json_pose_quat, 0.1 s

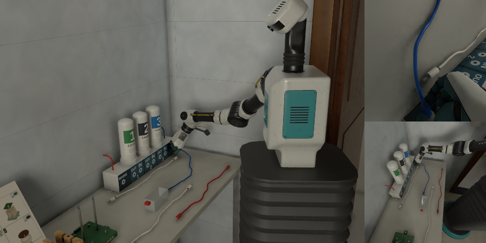R 464 -660 852, 45 -58 -68, 34 82 -47, 9, tips 20 30 106, 18 63 108, 7 45 63, -10 43 56, -22 42 50. Base. Camera 226 1166 1646, 10 -94 -33, -99 -9 -4
{"arm": {"position": [0.464, -0.660, 0.852], "rotation": [0.276, 0.100, 0.912, -0.287], "gripper": 0.009, "thumb": [0.020, 0.030, 0.106], "index": [0.018, 0.063, 0.108], "middle": [0.007, 0.045, 0.063], "ring": [-0.010, 0.043, 0.056], "little": [-0.022, 0.042, 0.050]}, "base": [0.000, 0.000, 0.000]}

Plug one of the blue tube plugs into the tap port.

{"arm": {"position": [0.447, -0.655, 0.850], "rotation": [0.273, 0.112, 0.909, -0.293], "gripper": 0.008, "thumb": [0.019, 0.030, 0.106], "index": [0.018, 0.064, 0.108], "middle": [0.007, 0.044, 0.067], "ring": [-0.010, 0.042, 0.058], "little": [-0.022, 0.042, 0.051]}}
